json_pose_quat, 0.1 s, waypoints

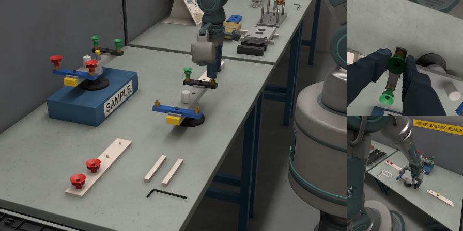R 455 -112 129, 0 -6 -100, 1 100 -6, 25. Base. Camera 52 1275 744, 32 -82 -47, -93 -35 -1
{"arm": {"position": [0.455, -0.112, 0.129], "rotation": [0.002, 0.007, 0.999, -0.032], "gripper": 0.025}, "base": [0.000, 0.000, 0.000]}

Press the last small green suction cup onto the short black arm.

{"arm": {"position": [0.455, -0.112, 0.122], "rotation": [0.003, 0.007, 0.999, -0.032], "gripper": 0.000}}
